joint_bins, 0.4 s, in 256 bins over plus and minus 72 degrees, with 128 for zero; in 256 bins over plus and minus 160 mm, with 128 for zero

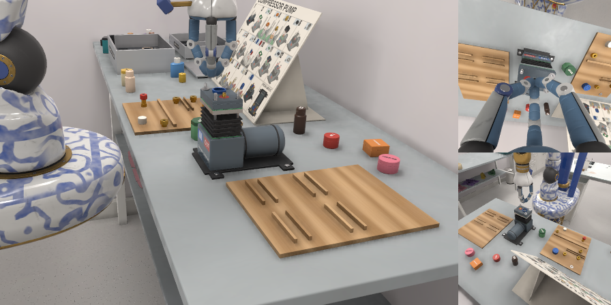R joints 10 -1 11 118 1 63 -71, 397 10 195, 0 1 -100, 30 95 1, 0, tips 0 -7 147, 8 4 147, -7 4 147. Torso joints 541. Base. Camera 167 -825 406, 28 87 -40, 96 -29 3

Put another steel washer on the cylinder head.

131 128 124 128 128 128 130 0 128 126 130 130 130 130 126 130 130 128 128 128 128
